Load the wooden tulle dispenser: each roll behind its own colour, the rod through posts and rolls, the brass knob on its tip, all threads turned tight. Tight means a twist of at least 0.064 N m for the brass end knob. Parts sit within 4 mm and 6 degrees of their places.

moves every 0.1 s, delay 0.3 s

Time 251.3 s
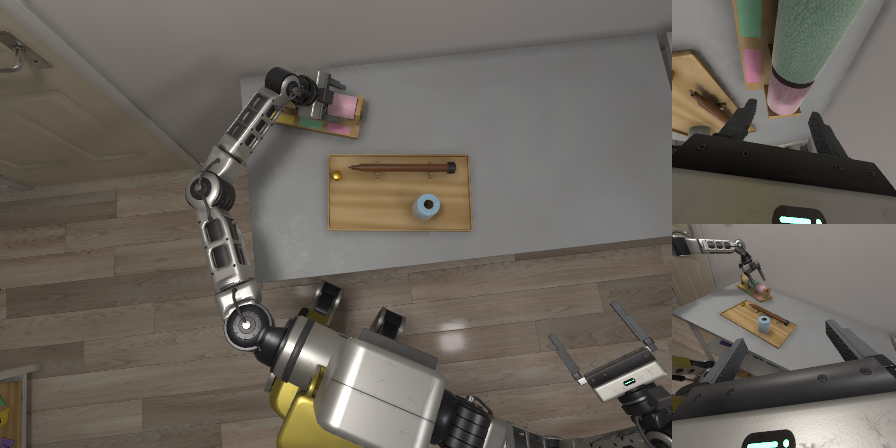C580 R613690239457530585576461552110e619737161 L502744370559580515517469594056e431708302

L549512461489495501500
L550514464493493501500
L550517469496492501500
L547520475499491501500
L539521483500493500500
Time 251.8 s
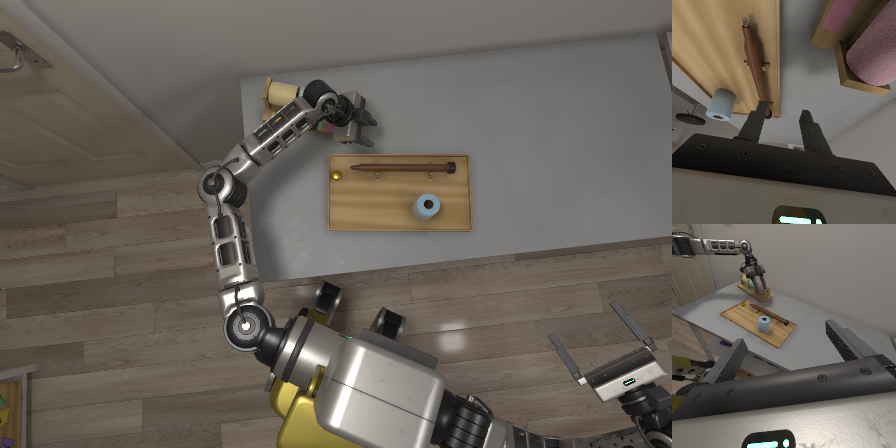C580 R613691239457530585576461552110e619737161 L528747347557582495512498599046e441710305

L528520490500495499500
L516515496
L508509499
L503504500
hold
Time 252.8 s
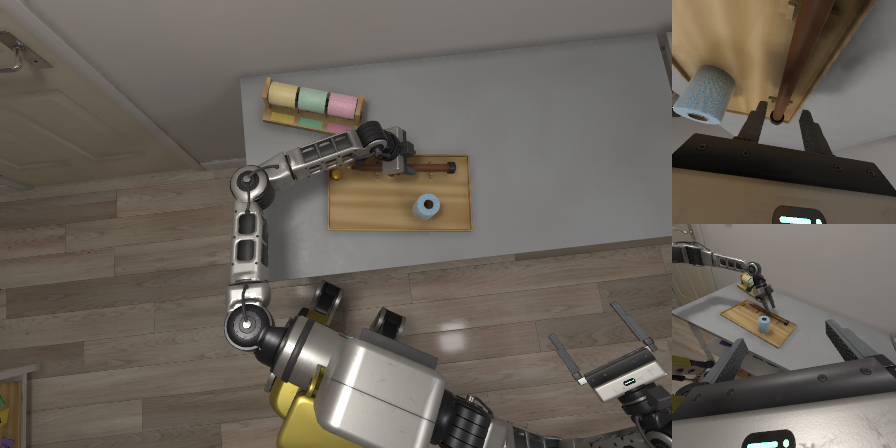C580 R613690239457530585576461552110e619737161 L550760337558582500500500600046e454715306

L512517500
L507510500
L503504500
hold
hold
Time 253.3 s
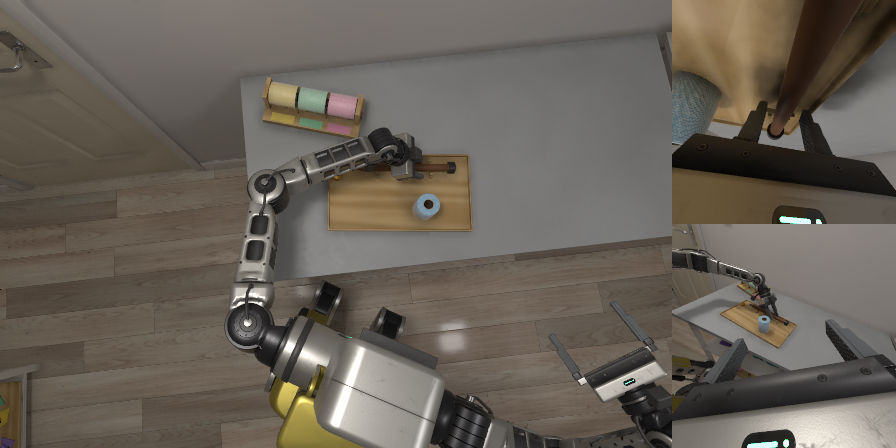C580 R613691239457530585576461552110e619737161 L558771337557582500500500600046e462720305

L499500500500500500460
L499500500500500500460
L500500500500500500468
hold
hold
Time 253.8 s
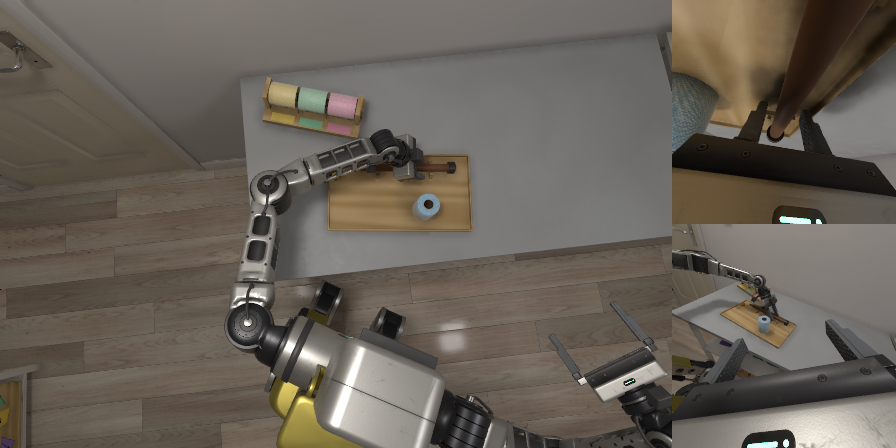C580 R613691239457530585576461552110e619737161 L558771337557582500500500600021e462720305

hold
L500489500
L499476500500501500500
L495464499502506500500
L488459497504511500500
L473464496508517499500
L459474494513523498500
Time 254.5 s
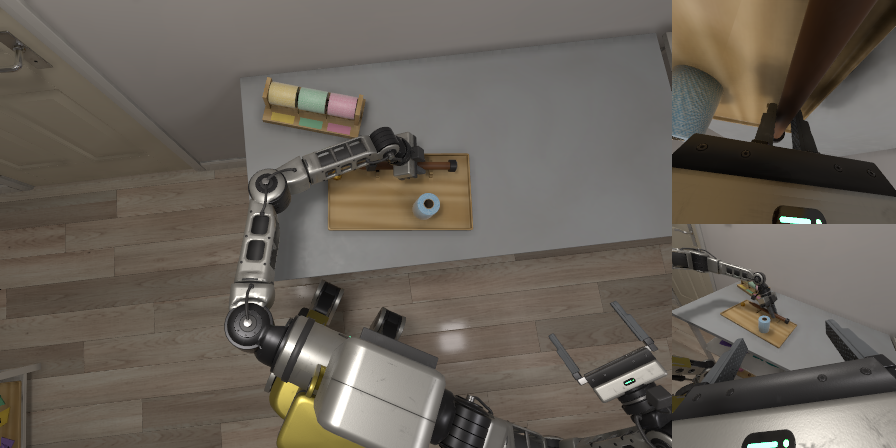C580 R613691239457530585576461552110e619737161 L558765336557582500501500600021e460716306

L450481495515526498500
L447483497516526499500
L445486498517525500500
L442488500518524502500
L440490503518523504500
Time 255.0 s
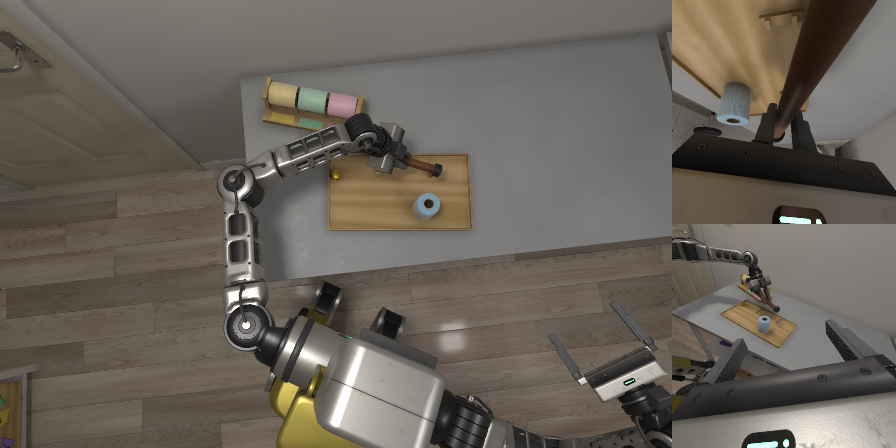C580 R613691239457530585576461552110e619737161 L535748334558581495543475587021e439711305

L439491505519522505500
L438493507519522507500
L436495510520521509500
L436496513520520511500
L436497515519519513500
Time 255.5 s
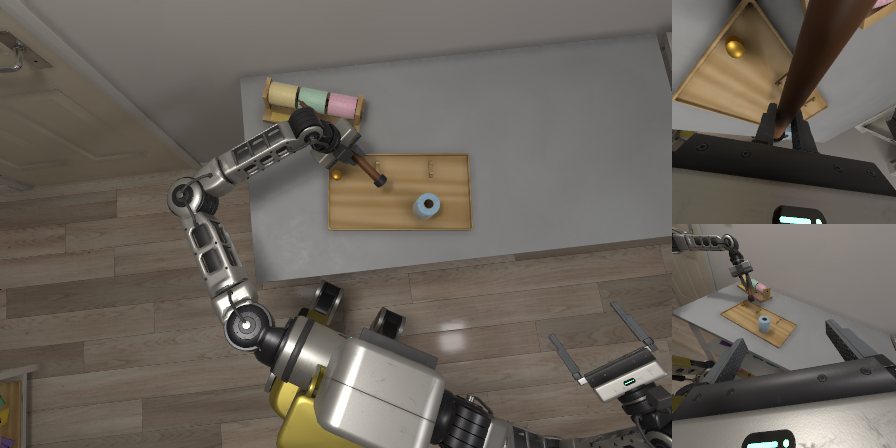C580 R613691239457530585576461552110e619737161 L505742335551586500573456552021e416707295

L436498517519518514500
L436500519519517516500
L436502522517517518500
L438503524516516519500
L439504526515516520500
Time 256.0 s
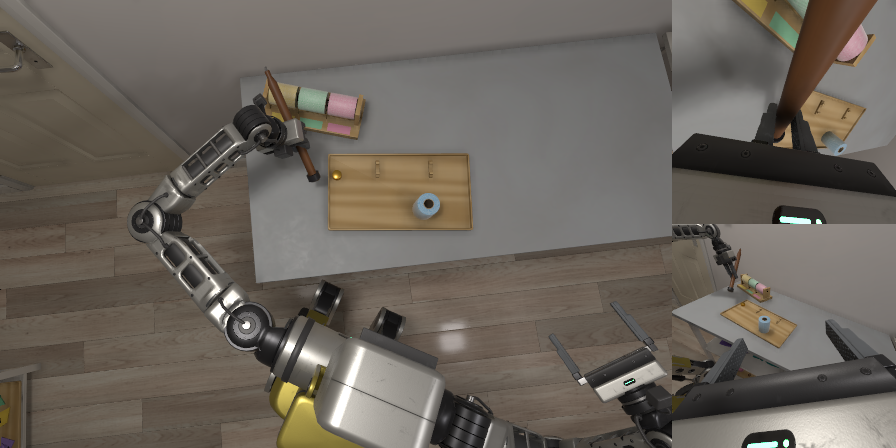C580 R613691239457530585576461552110e619737161 L470741343533593518594466505021e401704282

L441505527514516522500
L443507529513515523500
L446508530511515524500
L449509531509515524500
L452509533507515525500
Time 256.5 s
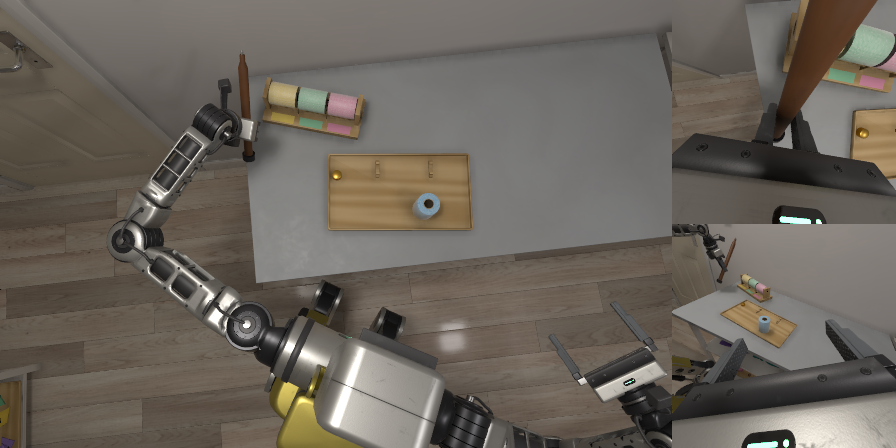C580 R613690239457530585576461552110e619737161 L436743356505592538595507471021e395703274

L456511533505515526500e506502510
L460512534503516525500e509503513
L464511534501516525500e512504516
L468512534500516525500
L473512534498516525500
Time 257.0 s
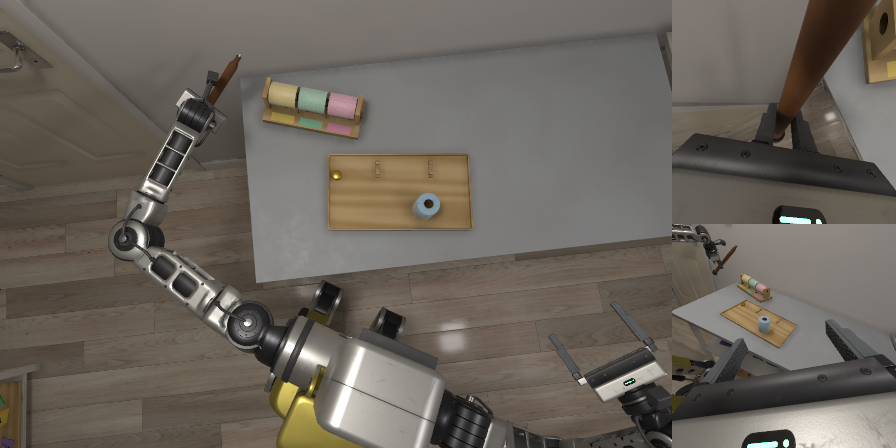C580 R613690239457530585576461552110e619737161 L408748374476582552569552449021e398704278

L477514533496517525500
L483514531494517524500
L490514529493516522500
L499511523494514518500
L506508515495512513500
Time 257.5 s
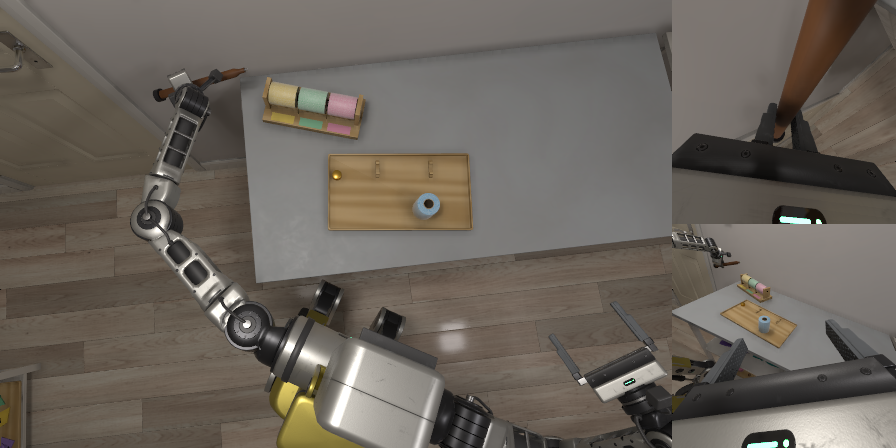C580 R613690239457530585576461552110e619737161 L391755391458569559520570432021e409709289

L509504508497509507500
L510501506500507503500
L509500504
hold
L504499502500502500500
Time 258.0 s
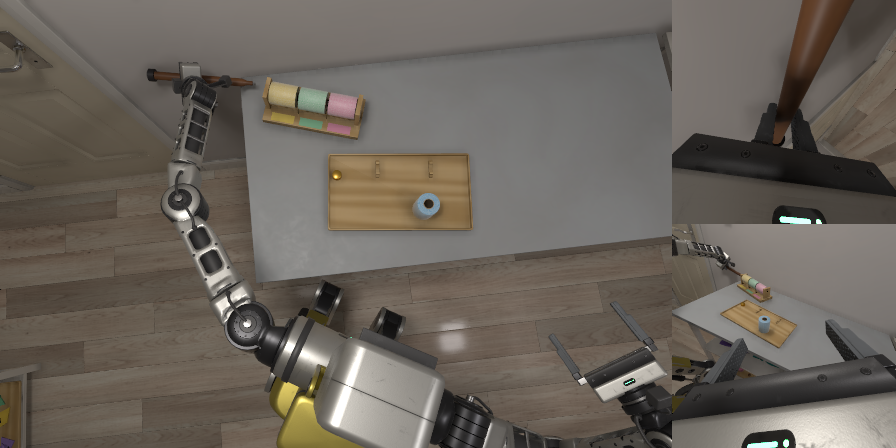C580 R613690239457530585576461552110e619737161 L391760399453564561488564424021e417712295

hold
hold
L503500502500505496500
L503500503499508491500
L503500502499510489500
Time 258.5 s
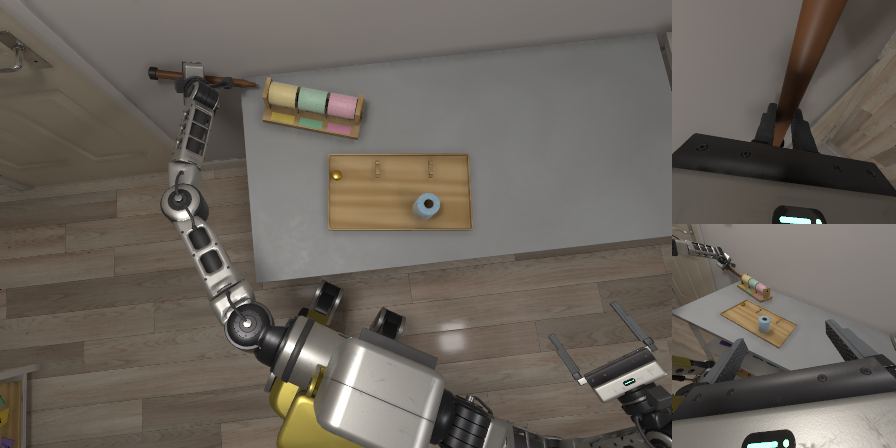C580 R613690239457530585576461552110e619737161 L392760400453563562486563424021e417712295

L504500502499510490500
L504499502499508492500
L505499502500505495500
hold
L503499501500501499500
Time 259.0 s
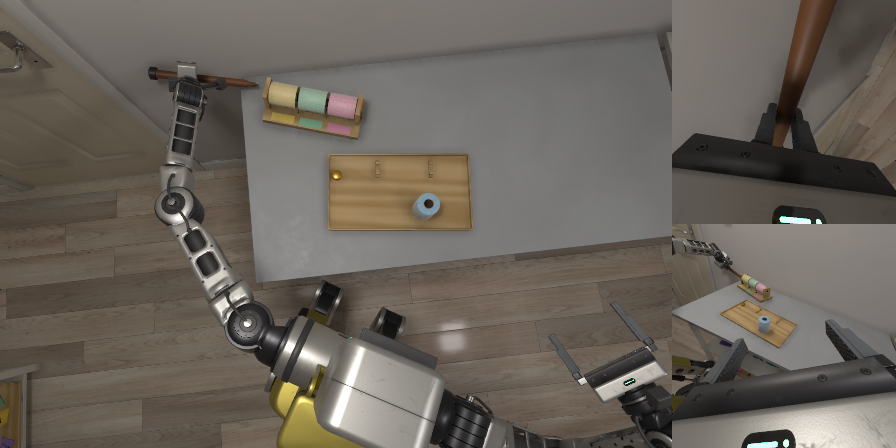C580 R613690239457530585576461552110e619737161 L392761400473571565485564424021e414711293

hold
hold
L502498497500504496500
L502497495501507492500
L500498496504510488500
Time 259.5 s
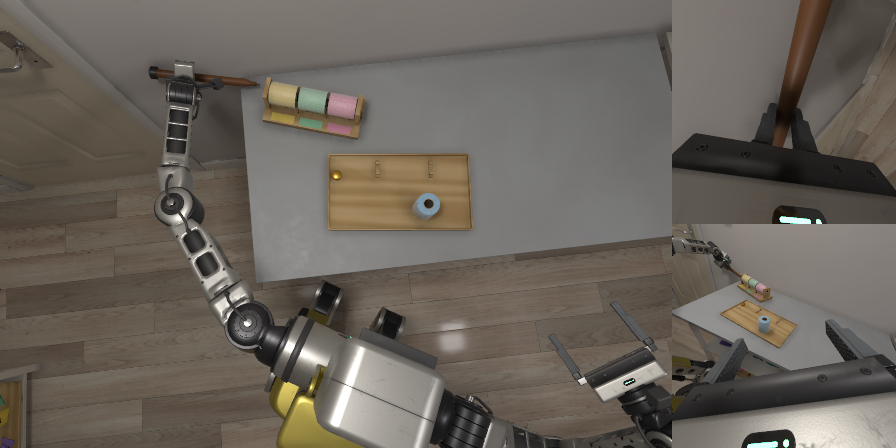C580 R613690239457530585576461552110e619737161 L393760400475572565486564425021e414711293

L500499500506511487500
L501501504507510489500
L501502506507507492500
L502501504505505495500
L502500502503503497500
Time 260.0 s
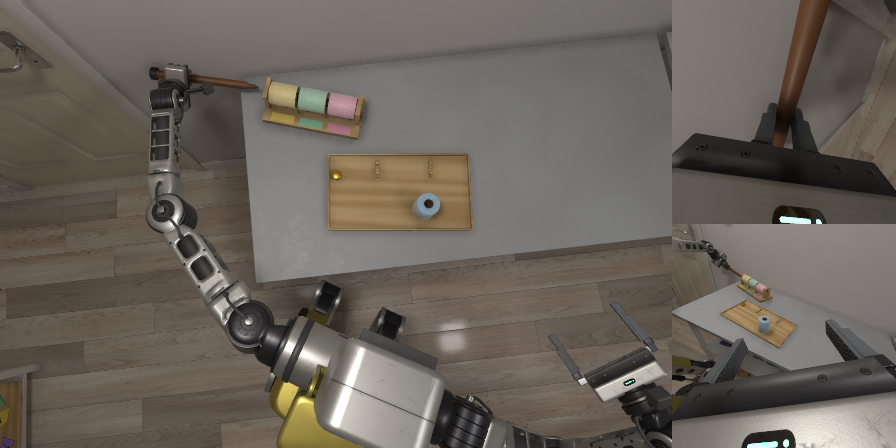C580 R613690239457530585576461552110e619737161 L393760399498569572487571431021e411713290

hold
hold
L501500501
hold
hold
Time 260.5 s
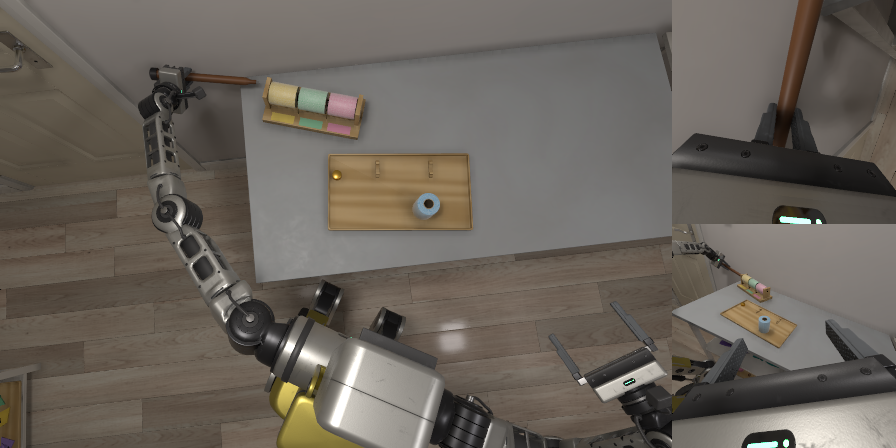C580 R613690239457530585576461552110e619737161 L394760401507564576488576437021e412715291

B500500501
B496500508
B490500521
B484499535
R499499500 L498499498 B478499548
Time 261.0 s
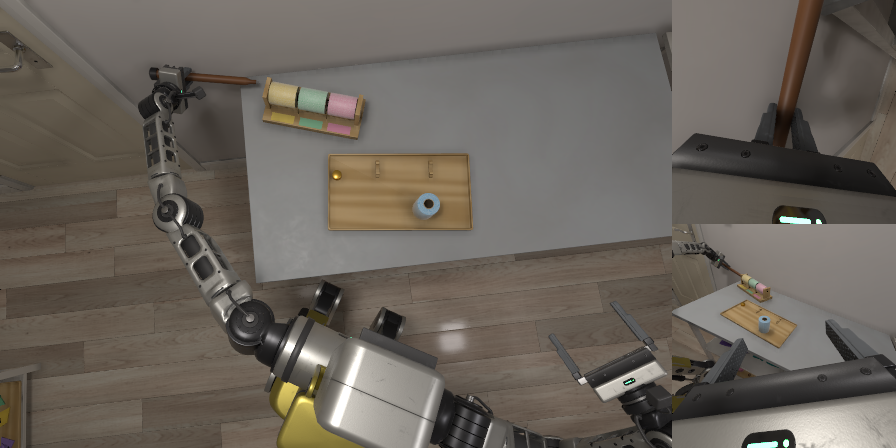C580 R613691240456530585576461553110e619737161 L392760400507564576488576437021e411715290

B473499558
L498500498 B469498566
R499500500 B468498570
B468498570
B469498567
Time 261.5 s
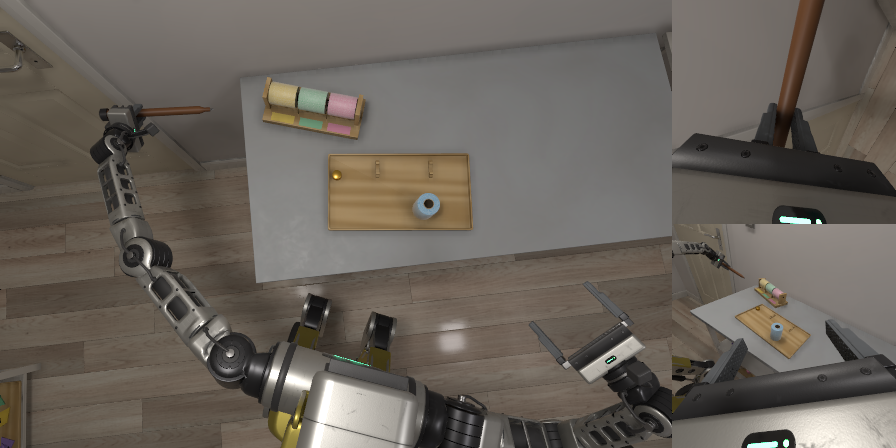C580 R599690248441530575564461566110e620737172 L351760362492564576501576435021e391715258

B471498562
B476499553
R501500500 B481499542
L501500502 B488499528
R502500500 B494500513
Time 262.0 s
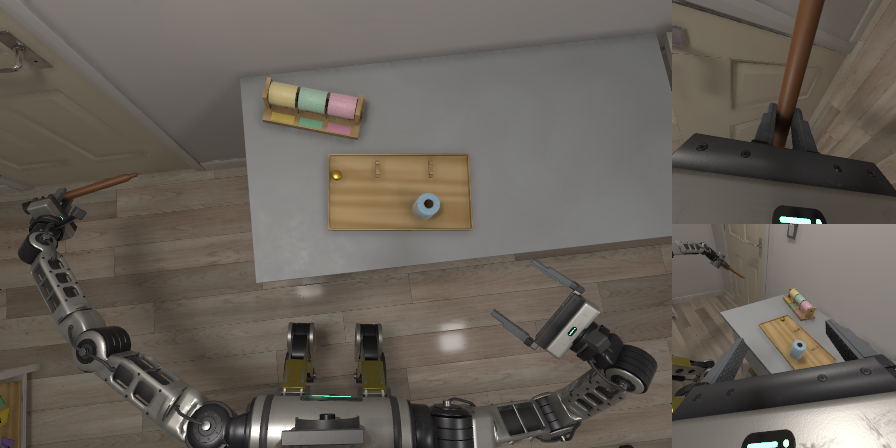C580 R577690254423530557545461581110e619737186 L309760300473564572517577438021e376715213

R502500500 L502500503
hold
hold
hold
hold
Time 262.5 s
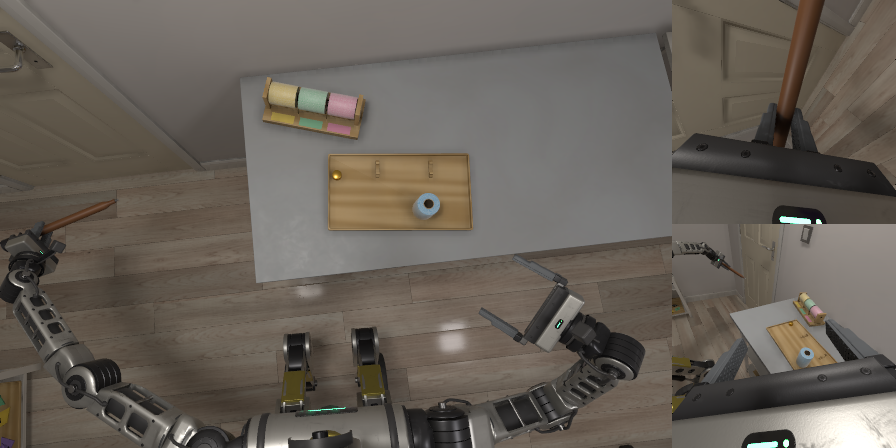C580 R575690255421530554542461582110e618737189 L305760291470564570520576439021e374715204

R495507507499500500460
R488515516497500501460
R480524527496500501460
R473531535495500502469
R469535539495500502500
R468535540495501502500
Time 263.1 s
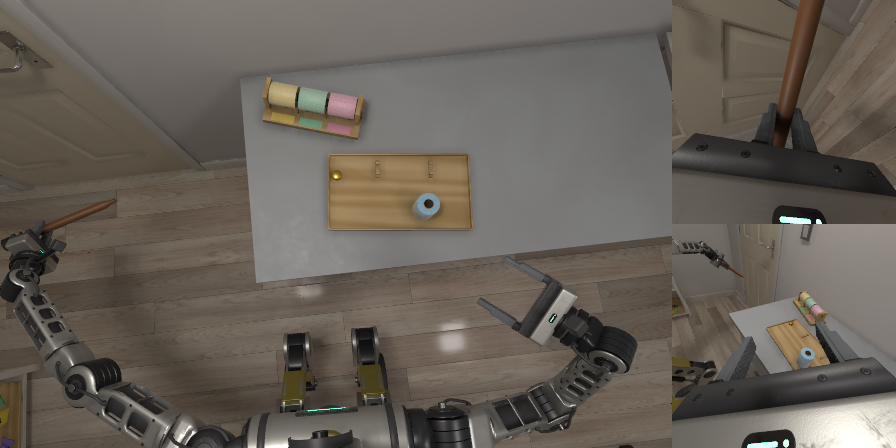C580 R571695260421530553542464583068e618737189 L305760291470564570520576439021e374715204

R469533538495501501500
R472532536496501501500e505482519
R473530535496501501500e497495528
R472529535495501500500e489507535
R470531537495500500500e481515540
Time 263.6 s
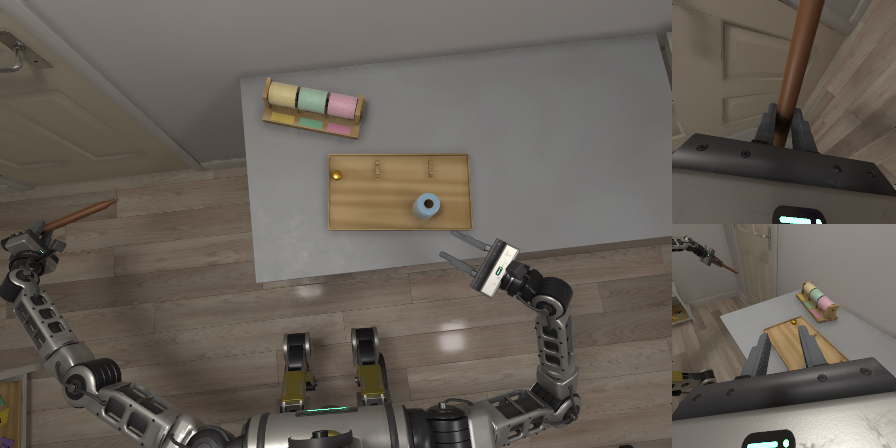C580 R554714281420534550543474586039e620730195 L305760291470564570520576439021e374715204

R467533540494500500500e474520543
R464534541493501499500e467520545
R462533540493501498500
R461533540492501497500
R461532540491502495500
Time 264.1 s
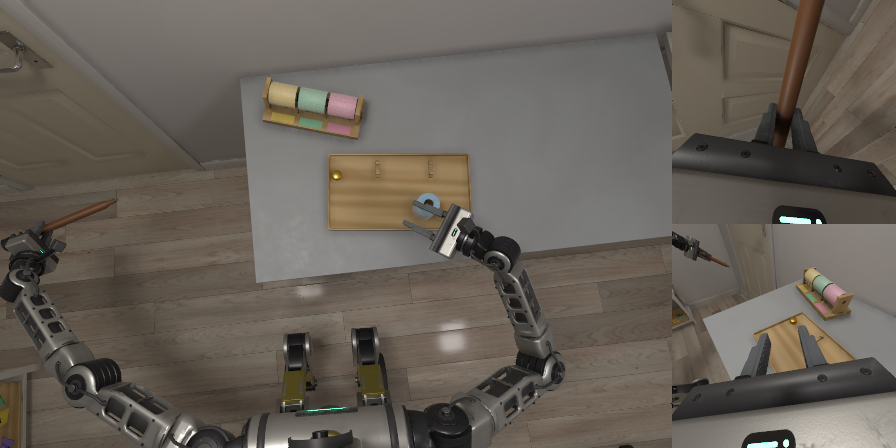C580 R537731301420538546543483589039e608738217 L305760291470564570520576439021e374715204

R460531538490502493500
R459529535489503492500
R464526527490503492500
R472522517491503492500
R482516509494502494500
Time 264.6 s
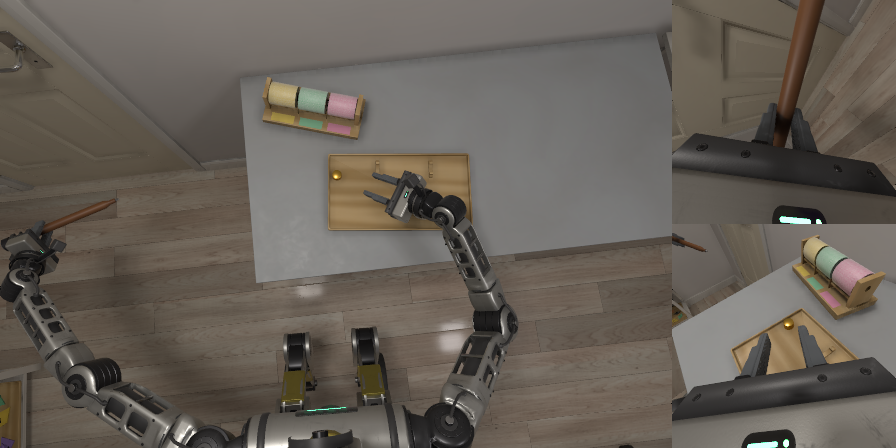C580 R515749322425553540544495590039e585739240 L305760291470564570520576439021e374715204

R491510504
R497506502499501499500
hold
hold
hold
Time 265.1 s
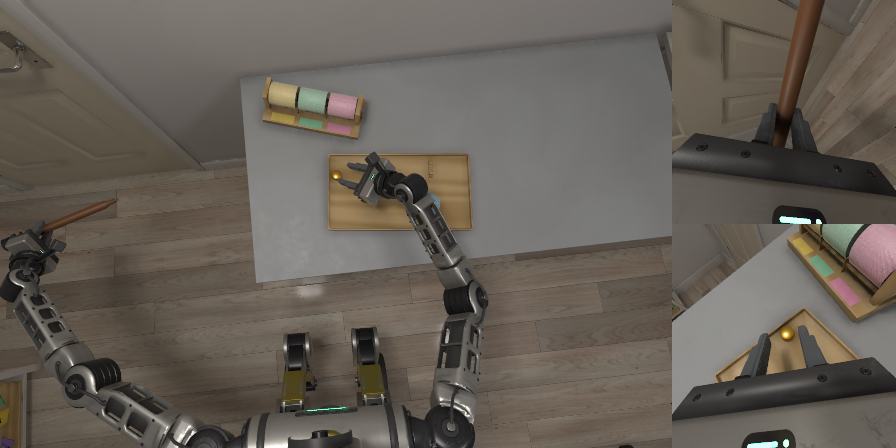C580 R504759328432564536547500588039e574737246 L305760291470564570520576439021e374715204

hold
hold
hold
R501499500
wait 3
R495509503
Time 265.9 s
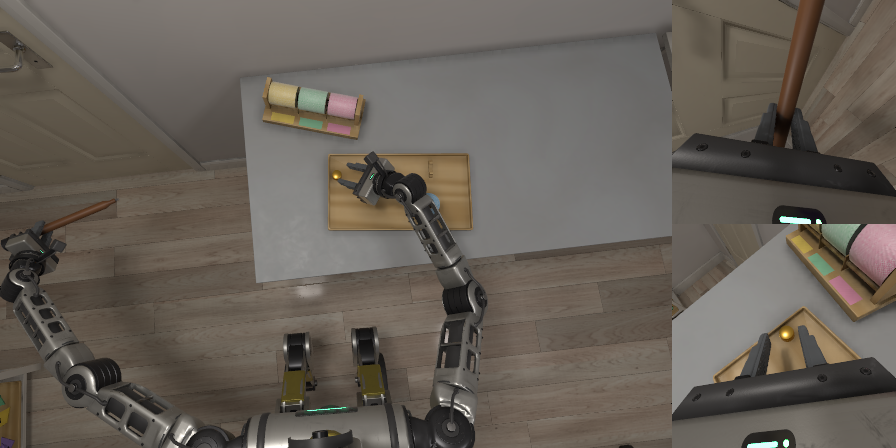C580 R504759329433564536547500588039e574737246 L305760291470564570520576439021e374715204

R490519506
R487524507
R487523507
R490517505
R495510502
R498504501
